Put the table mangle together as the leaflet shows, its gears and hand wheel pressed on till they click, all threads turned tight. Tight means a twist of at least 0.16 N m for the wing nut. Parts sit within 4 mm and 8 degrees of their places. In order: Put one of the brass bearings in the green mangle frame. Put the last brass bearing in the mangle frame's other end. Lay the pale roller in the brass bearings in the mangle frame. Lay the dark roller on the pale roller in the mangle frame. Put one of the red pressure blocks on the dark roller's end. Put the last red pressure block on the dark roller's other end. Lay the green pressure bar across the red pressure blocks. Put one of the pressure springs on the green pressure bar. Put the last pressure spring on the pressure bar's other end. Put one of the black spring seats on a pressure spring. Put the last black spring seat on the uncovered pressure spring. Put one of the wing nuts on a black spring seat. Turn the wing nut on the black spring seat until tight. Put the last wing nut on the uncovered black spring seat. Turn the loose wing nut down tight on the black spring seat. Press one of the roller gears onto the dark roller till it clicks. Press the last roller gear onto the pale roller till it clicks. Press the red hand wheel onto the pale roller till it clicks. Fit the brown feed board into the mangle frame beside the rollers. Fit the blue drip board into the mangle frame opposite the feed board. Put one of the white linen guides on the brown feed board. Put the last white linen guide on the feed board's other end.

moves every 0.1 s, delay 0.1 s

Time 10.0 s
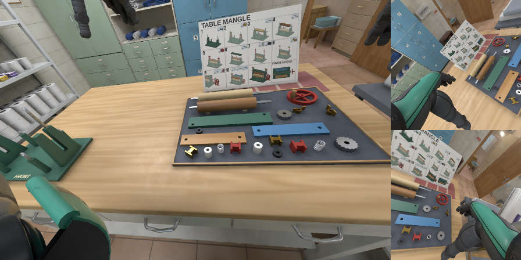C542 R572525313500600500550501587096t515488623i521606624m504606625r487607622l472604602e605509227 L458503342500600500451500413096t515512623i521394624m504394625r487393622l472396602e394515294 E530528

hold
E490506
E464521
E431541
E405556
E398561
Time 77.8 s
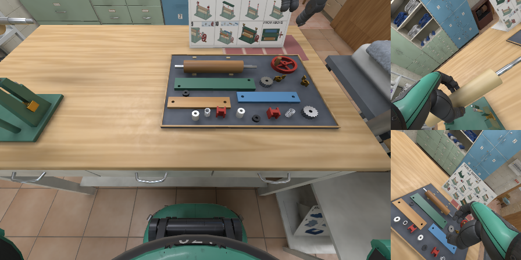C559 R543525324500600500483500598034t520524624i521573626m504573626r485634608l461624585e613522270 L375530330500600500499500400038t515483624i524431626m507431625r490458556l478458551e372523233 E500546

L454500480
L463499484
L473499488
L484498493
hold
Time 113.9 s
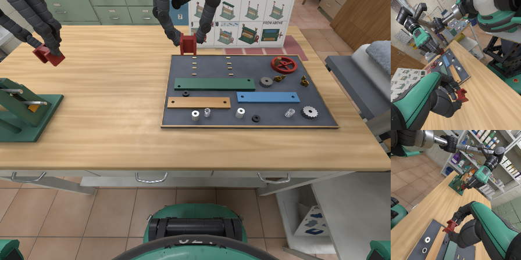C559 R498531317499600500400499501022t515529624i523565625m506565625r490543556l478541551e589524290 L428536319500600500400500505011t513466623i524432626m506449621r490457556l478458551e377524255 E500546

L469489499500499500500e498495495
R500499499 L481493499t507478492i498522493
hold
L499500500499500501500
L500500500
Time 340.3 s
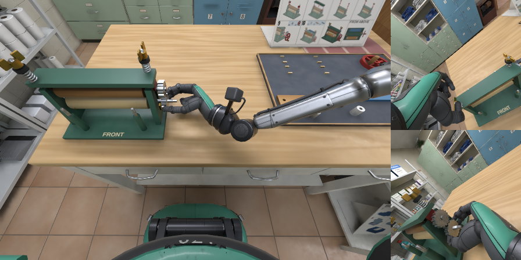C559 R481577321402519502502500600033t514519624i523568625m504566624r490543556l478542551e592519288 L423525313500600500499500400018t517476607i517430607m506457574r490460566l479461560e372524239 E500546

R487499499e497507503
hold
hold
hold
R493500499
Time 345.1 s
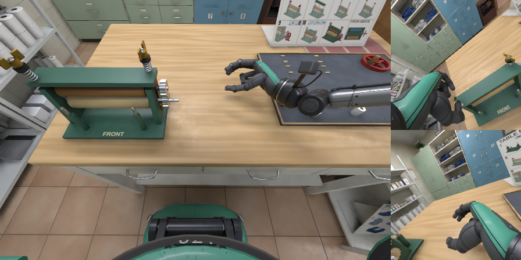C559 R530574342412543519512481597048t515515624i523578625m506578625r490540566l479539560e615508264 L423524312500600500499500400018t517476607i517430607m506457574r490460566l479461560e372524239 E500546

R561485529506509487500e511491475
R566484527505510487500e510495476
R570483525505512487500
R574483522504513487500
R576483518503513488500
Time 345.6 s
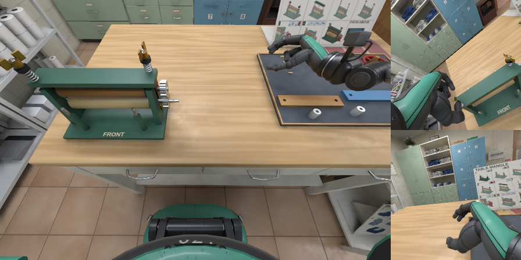C559 R564567357429559539523468592048t515515624i523578625m506578625r490540566l479539560e621506251 L423525313500600500499500400018t517476607i517430607m506457574r490460566l479461560e372524239 E500546

R578484513501514489500
R579487508500514491500
R577489504499514492500
R575495501498514493500
R572498498497514494500
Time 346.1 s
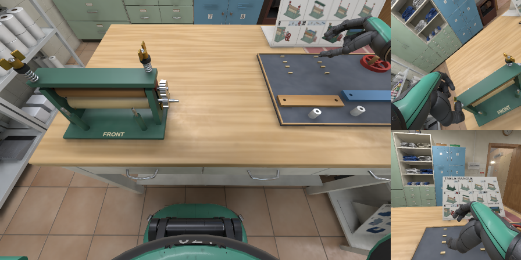C559 R606561362452570554539462584048t515515624i523578625m506578625r490540566l479539560e626513236 L423525313500600500499500400018t517476607i517430607m506457574r490460566l479461560e372524239 E500546

R566504495495513495500e503513490
R560508494494512497500e503519494
R553513495493511498500e502523497 Le500501501
R545516496492510499500e501524501
R536521498491508499500e500524506 Le500501502
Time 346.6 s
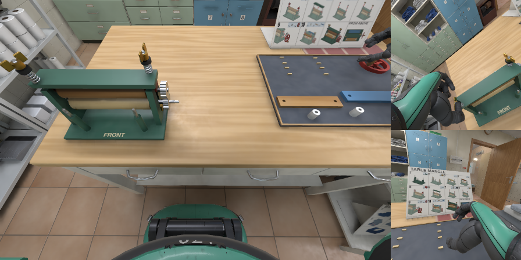C559 R638566360468578555554467577048t515515624i523578625m506578625r490540566l479539560e628524232 L423525313500600500499500400018t517476607i517430607m506457574r490460566l479461560e372524239 E500546

R527518501491506499500e499521511
R519519504490505500500e497520516
R513517506490504500500e495517517 Le500500501
R507514508490502499500e495514522
R502512511490501498500e494511524
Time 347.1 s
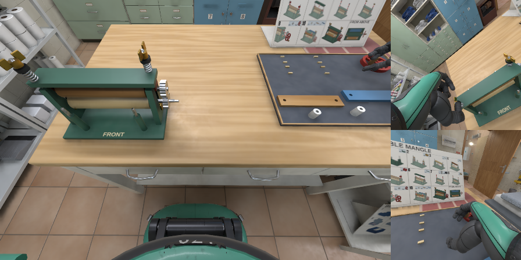C559 R649576360473586543561481577048t515515624i523578625m506578625r490540566l479539560e627535238 L423525313500600500499500400018t517476607i517430607m506457574r490460566l479461560e372524239 E500546

R498506513490500498500e493507526
R496501514490500498500e491502526
R495496513490500497500e491498527
R494491513491499496500e491494526
R494487513491499495500e490493525
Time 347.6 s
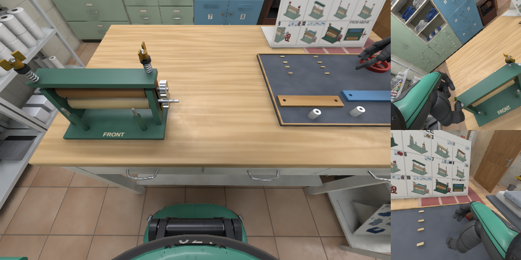C559 R648578367476593526561493579048t515515624i523578625m506578625r490540566l479539560e623537251 L423525313500600500499500400018t517476607i517430607m506457574r490460566l479461560e372524239 E500546

R495482512491500494500e489490524
R495479510492500494500e490486522
R496475508493500494500e490485519
R498474506494500494500e490485518
R499473505494501494500e489485516
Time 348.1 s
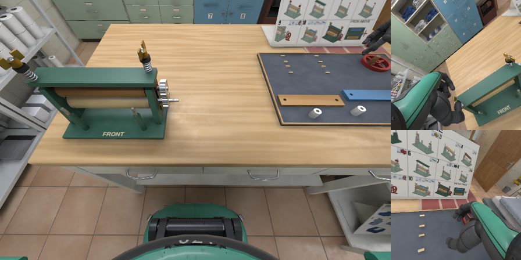C559 R646567371485598512560499580048t515515624i523578625m506578625r490540566l479539560e618531263 L423524312500600500499500400018t517476607i517430607m506457574r490460566l479461560e372524239 E500546

R499472503495501494500e491483514
R500473501495501494500e492483511
R501473500496502495500e492485509
R501475499496502495500e492487508
R501477498497502496500e494487506
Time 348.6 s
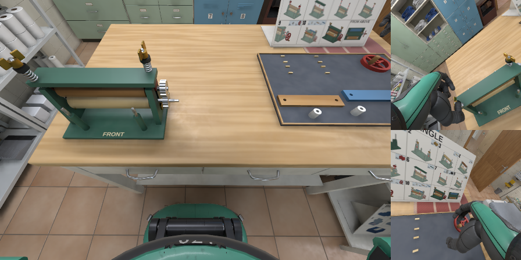C559 R647554372495600504562500578048t515515624i523578625m506578625r490540566l479539560e613523270 L423525313500600500499500400018t517476607i517430607m506457574r490460566l479461560e372524239 E500546

R501481497498501496500e496490504
R501484498498501497500e496491503 Le500500500
R500487499
R501494499499501499500
hold
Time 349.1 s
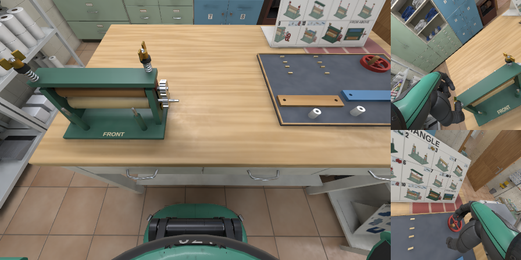C559 R648545371500600500564500577048t515515624i523578625m506578625r490540566l479539560e611518273 L423525313500600500499500400018t517476607i517430607m506457574r490460566l479461560e372524239 E500546

R500499499
R500499499
hold
hold
R500512500t500494500i501506500m500506500
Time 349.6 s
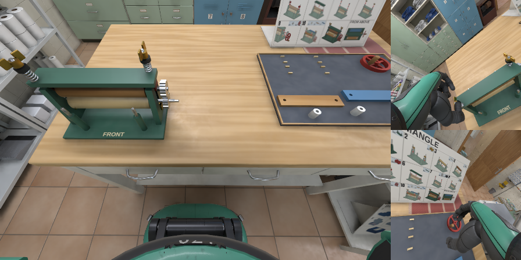C559 R648545371500600500564500577048t515515624i523578625m506578625r490540566l479539560e611517273 L423525313500600500499500400018t517476607i517430607m506457574r490460566l479461560e372524239 E500546

R500524500t500489500i501511500m500512500
R501537500t500484500i500516500m500516500
R501542500t500482500i500516500m500517500
R500543500t500483499i500516499m500517500
R500537500500500500500
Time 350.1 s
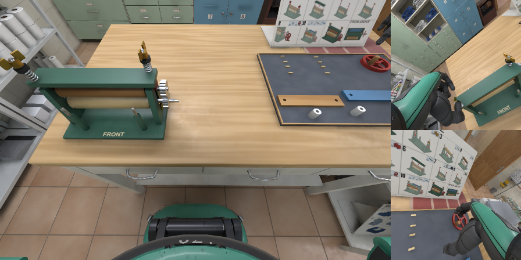C559 R648561371501600500564500577086t515496624i524597625m506597625r490540566l479539560e613523270 L423525313500600500499500400018t517476607i517430607m506457574r490460566l479461560e372524239 E500546

R500529500i500506499
R500520500
R500510500t500499500e501500499
hold
hold
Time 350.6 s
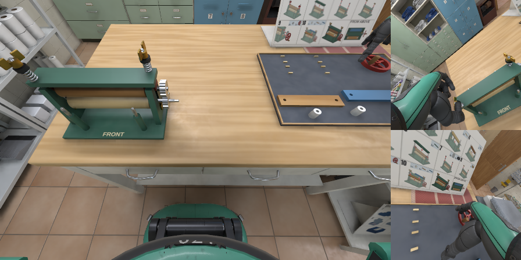C559 R648572371501600500564500577096t515488623i524606624m506606625r490540566l479539560e614528269 L423524312500600500499500400018t517476607i517430607m506457574r490460566l479461560e372524239 E500546

hold
B500499500
B502491500
B506477500
B510462500
R506506501 B512452500
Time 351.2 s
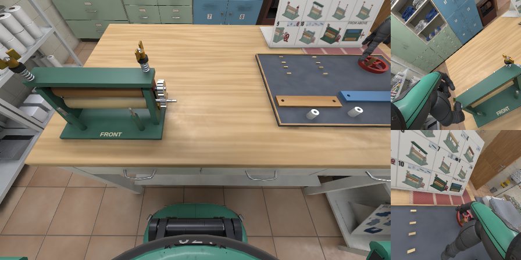C559 R648571371502600500564499577096t515488623i524606624m506606625r490540566l479539560e616527269 L423525312501600501499501400018t517476607i517430607m506457574r490460566l479461560e374524239 E500546

B514447501
B514448501
B512455501
B508467500
B504483500
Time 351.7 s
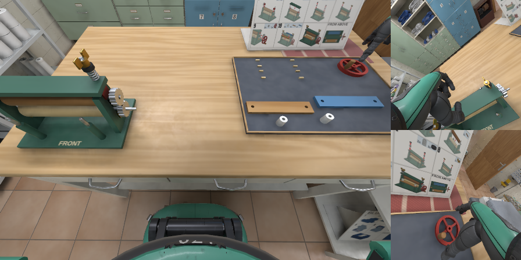C559 R648573371500600500564500577096t515488623i524606624m506606625r490540566l479539560e614527268 L423524312500600500499500400018t517476607i517430607m506457574r490460566l479461560e372524239 E500546

hold
hold
hold
hold
hold
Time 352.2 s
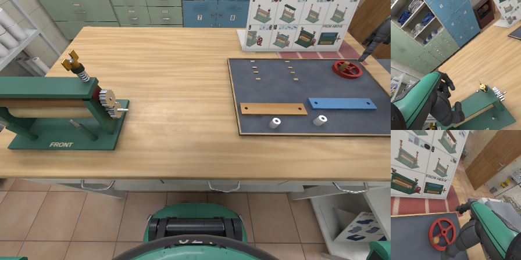C559 R648571371501600500564499577096t515488623i524606624m506606625r490540566l479539560e615527269 L423525312500600500499500400018t517476607i517430607m506457574r490460566l479461560e373524239 E500546

hold
hold
hold
hold
hold
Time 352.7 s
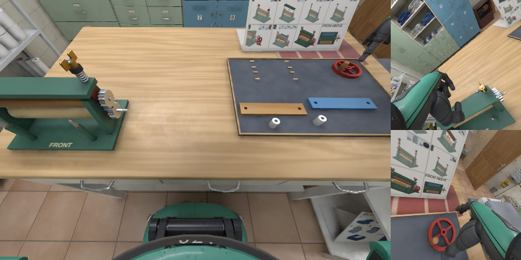C559 R648572371501600500564500577096t515488623i524606624m506606625r490540566l479539560e615527269 L423524312500600500499500400018t517476607i517430607m506457574r490460566l479461560e373524239 E500546

R502513499500501500500
R502525499500502500500
R502530499
R501527500500501500500
R500524500
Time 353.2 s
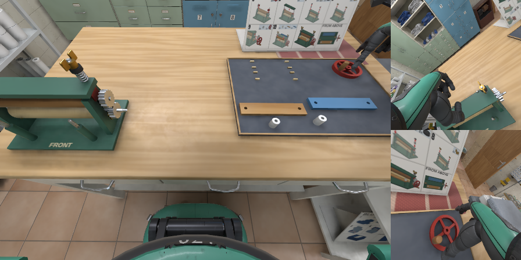C559 R648580371501600500565500576096t515488623i524606624m506606625r490540566l479539560e614530269 L423524312500600500499500400018t517476607i517430607m506457574r490460566l479461560e372524239 E500546

R500520500
R500511500
hold
hold
R500500499
hold
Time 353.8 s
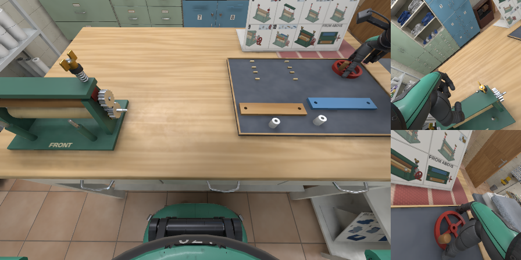C559 R649589371501600500565500576096t515487623i524606624m506606625r490540566l479539560e614533269 L423524312500600500499500400018t517476607i517430607m506457574r490460566l479461560e372524239 E500546

hold
Rt500505501i500497501m500497500
Rt500507501i500495501m500494500
Rt500505501
Rt500501501i500494500m500494500
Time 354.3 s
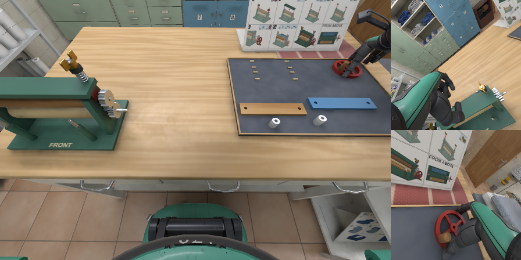C559 R649589371501600500565500576096t514490623i524602625m506602625r490540566l479539560e614533269 L423524312500600500499500400018t517476607i517430607m506457574r490460566l479461560e372524239 E500546

Ri500495500m500494500
Ri500499500m500494500
Ri500501500m500494500
Rt500506502i500496501m500498501
Rt501518504i499490502m500493501r500500498l500501498
Rt501529504i499485501m500488500r500500497l501500497
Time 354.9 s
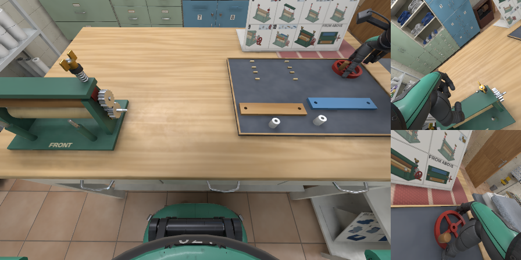C559 R649589371501600500565500576093t515490624i524599625m506596625r490540566l479539560e614533269 L423524312500600500499500400018t517476607i517430607m506457574r490460566l479461560e372524239 E500546

R500498500t501532503i499484501m500485499l501501497
R500488500t501531503m500484499r500500497l501501497
R500475500i499484501r500500497
R498462499l500500498
R492456497501499501500r499500497l500500498
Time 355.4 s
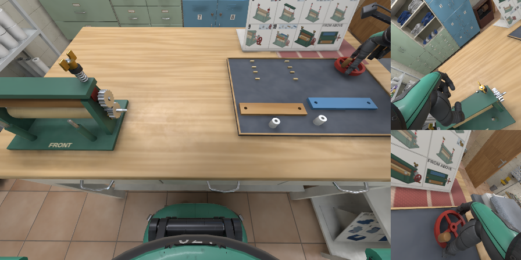C559 R648584370501600499565500576088t515493625i524597625m506596625r491540561l479540555e614532268 L423524312500600500499500400018t517476607i517430607m506457574r490460566l479461560e372524239 E500546

R476466491505498505500e514489479
R459482484508497509500r500501497l500501498e521495467
R450493480508496511500e520500464
R448497480508496512500e516501467
R447497481508496512500i498484501r499501499l500501498
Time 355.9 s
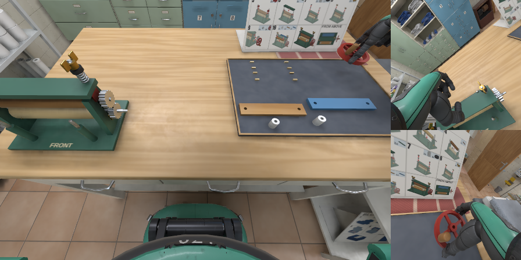C559 R633571366491599509563499578088t515493625i524596625m506596625r490541558l479541553e621528257 L423525313500600500499500400018t517476607i517430607m506457574r490460566l479461560e372524239 E500546

R447498481508496513500
R447498480507495513500
R447498481506495514500r500501499
R447498481505495514500
R447498482505496514500
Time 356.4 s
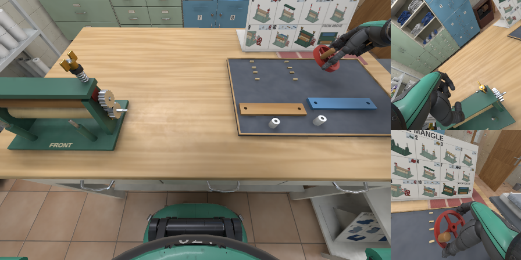C559 R608569358472594521558499582088t515493625i524597625m506596625r490542557l478542551e626528243 L423525312500600500499500400018t517476607i517430607m506457574r490460566l479461560e372524239 E500546

R447498482505496515500
R448498482504496515500
R448499482503495515500
R448499482503495515500
R447499482503496515500
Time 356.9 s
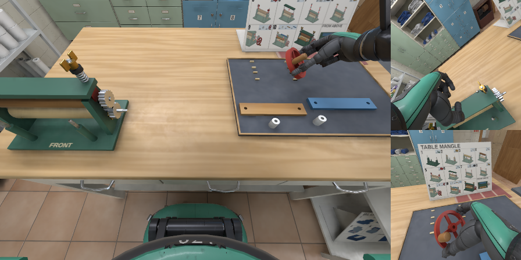C559 R577568348446580526550506586088t515493625i524597625m506596625r490542556l478542551e628528237 L423525313500600500499500400018t517476607i517430607m506457574r490460566l479461560e372524239 E500546

R447498482502496514500
R448498482501495514500
R448499482500495515500
R448499483500496515500
R448499483499496514500e496505517
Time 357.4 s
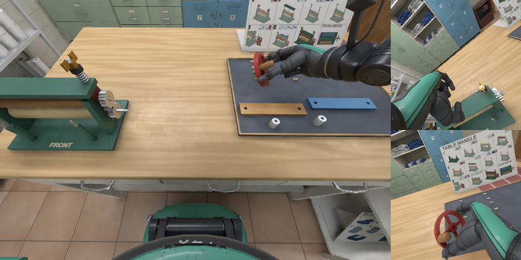C559 R548566339425562524541515590088t514493625i524597625m506596625r490542556l478542551e627530239 L423525312500600500499500400018t517476607i517430607m506457574r490460566l479461560e372524239 E500546

R448498483499496514500e495504520
R448498483498496515500
R447499482497496515500
R447498482497496514500
R448499483497496514500
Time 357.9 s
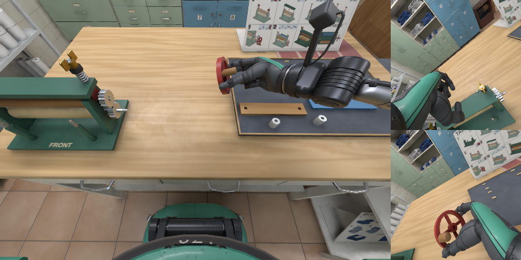C559 R520565330410541517529526592088t514493625i524597625m506596625r490542556l478542551e624534250 L423524312500600500499500400018t517476607i517430607m506457574r490460566l479461560e372524239 E500546

R448500482496496514500
R448501482495496513500e478525530
R448503482495496513500e473532528
R447505481494496513500e468546521
R449507482493496512500e462558511
